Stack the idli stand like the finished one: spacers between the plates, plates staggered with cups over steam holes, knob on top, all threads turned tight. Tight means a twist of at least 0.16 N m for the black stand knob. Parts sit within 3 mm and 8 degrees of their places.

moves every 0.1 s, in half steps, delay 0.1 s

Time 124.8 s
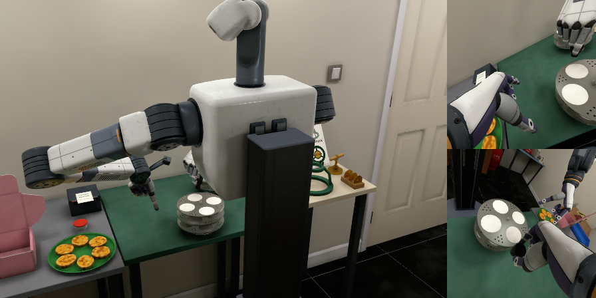C523 R475693627499600500470500405017t515524624i515568625m507544563r490541557l478541551e550625619 L434693590524597511542500409071t515512623i516394624m506456574r490460566l478461560e382619501

R510488430501412498500m500501499r500502499
R510492427500416497500e458490493
R508496428500432497500e467492496
R509500434500448497500
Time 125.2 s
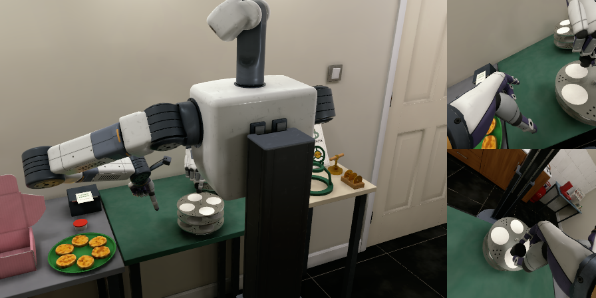C523 R477691612499600500529501404018t515524624i515568625m507545562r490543556l478542551e542624618 L434693589524597511542500409071t515512623i516394624m506456574r490460566l478461560e382619501

R507500448498472499500
R506500465
R504500483500500500500
hold
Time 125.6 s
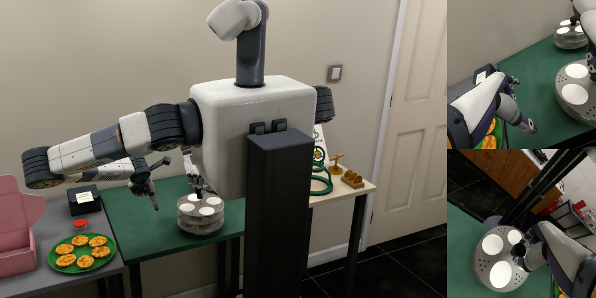C523 R478691604500600500541500409018t515524624i515568625m507545562r490543556l478542551e542625618 L435693590524597511542500409071t515512623i516394624m506456574r490460566l478461560e382619501

L500500500
hold
hold
R500504500
R502508501
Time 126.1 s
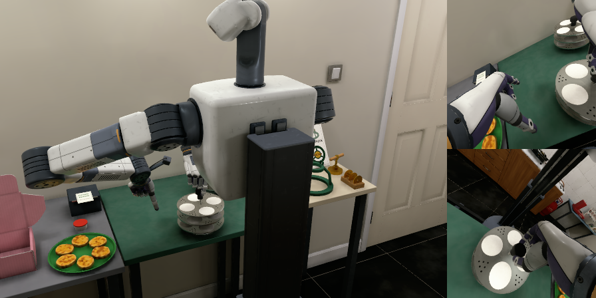C523 R478691603500600500541500409018t515524624i515568625m507545562r490543556l478542551e542625618 L435693589524597511542500409071t515512623i516394624m506456574r490460566l478461560e382619501

R502512501
R502512501
R500512500
R500512500
